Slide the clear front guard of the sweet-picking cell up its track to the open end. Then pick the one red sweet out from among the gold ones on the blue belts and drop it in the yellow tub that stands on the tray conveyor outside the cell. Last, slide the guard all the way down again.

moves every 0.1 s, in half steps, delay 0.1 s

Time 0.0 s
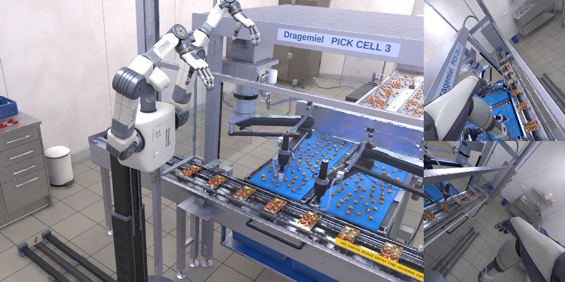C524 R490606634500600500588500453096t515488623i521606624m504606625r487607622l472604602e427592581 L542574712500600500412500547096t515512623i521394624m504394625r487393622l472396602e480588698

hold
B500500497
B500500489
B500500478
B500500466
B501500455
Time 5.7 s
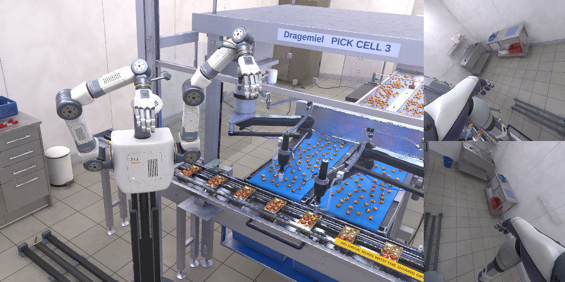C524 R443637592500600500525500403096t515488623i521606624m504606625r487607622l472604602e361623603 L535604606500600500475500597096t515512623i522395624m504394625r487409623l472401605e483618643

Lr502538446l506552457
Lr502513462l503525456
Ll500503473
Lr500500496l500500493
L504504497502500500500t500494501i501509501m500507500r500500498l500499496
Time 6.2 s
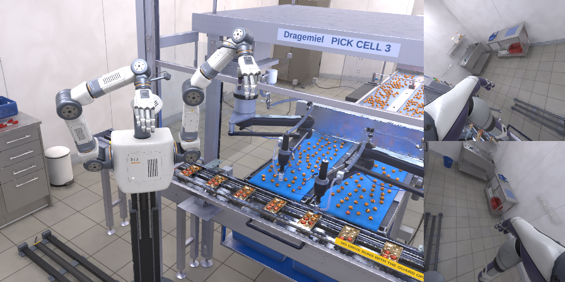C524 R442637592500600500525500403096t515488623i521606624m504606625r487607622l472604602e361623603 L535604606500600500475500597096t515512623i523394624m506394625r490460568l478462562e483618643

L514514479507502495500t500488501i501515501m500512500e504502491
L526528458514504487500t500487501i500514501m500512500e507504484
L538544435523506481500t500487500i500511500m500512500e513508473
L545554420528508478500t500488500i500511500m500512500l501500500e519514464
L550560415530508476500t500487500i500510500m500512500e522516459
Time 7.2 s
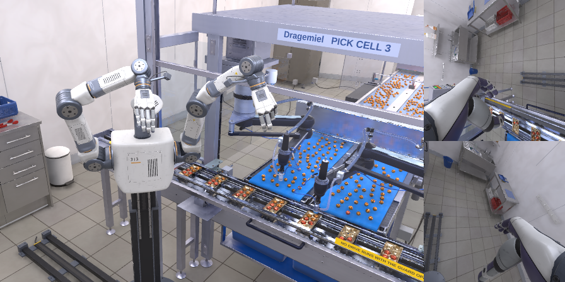C524 R442637593500600500525500403096t515488623i521606624m504606625r487607622l472604602e361623603 L555628577532588536482468593046t515483624i524423625m506422625r490460566l479461559e491625627

L550578433531512480500t500494499i500503499m500503499r500501500l501500500e515548430
L549580437531512480500t500506500i500497500m501497500r500501501l500500501
L549584441531512480500t499512502
L550586445531512482500m500497501
L549588449531514482500
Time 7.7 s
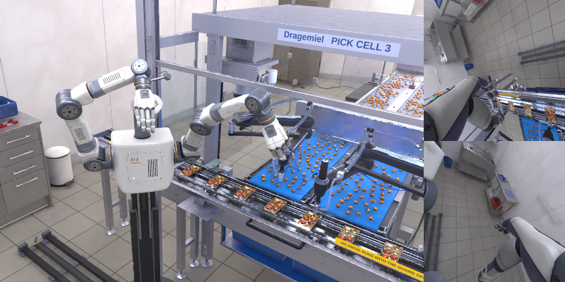C524 R442637592500600500525500403096t515488623i521606624m504606625r487607622l472604602e361623603 L569648561551567554483446583043t515482624i524424625m507423625r490460566l479461559e495638609

L550592453531514482500
L549592458531514482500
L551596459531514484500
L550594464531514484500
L551596468531514484500
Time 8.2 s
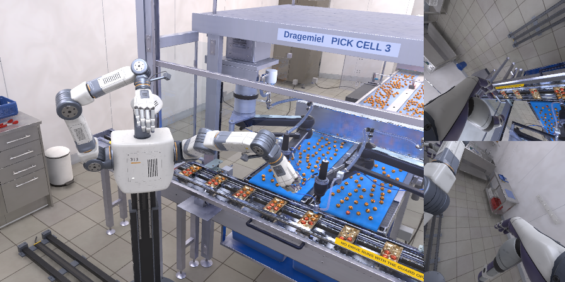C524 R442637592500600500525500403096t515488623i521606624m504606625r487607622l472604602e361623603 L584674549568538563482426565045t515483625i524423625m506423625r490460566l478461560e501659593

L551600471531516482500e512568469
L550600476529516482500
L547598480529518484500
L548600484531518484500
L549598488531518484500
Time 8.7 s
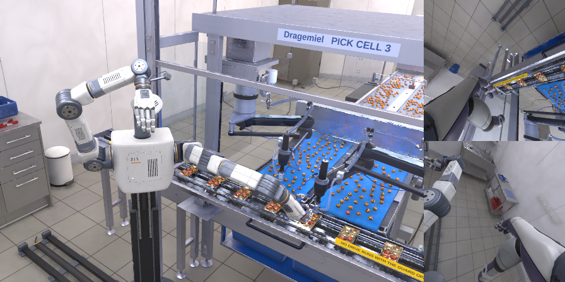C524 R442637592500600500525500403096t515488623i521606624m504606625r487607622l472604602e361623603 L597699543581509558477413545045t515483625i524423625m506423625r490460566l478461560e505678586

L549600492529518484500
L548598497529518484500
L547594501529518484500
L546592505529520484500
L544590508529520484500
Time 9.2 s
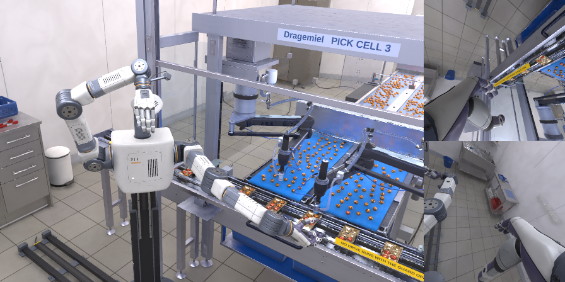C524 R443637592500600500525500403096t515488623i521606624m504606625r487607622l472604602e361623603 L609721541588484545470408526045t515483625i524423625m506423625r490460566l478461560e508695585

L545588511529520484500
L545582513528522486500
L544578516528522486500e513560514
L540574518528522486500e510560518
L538570519526524487500e508562519
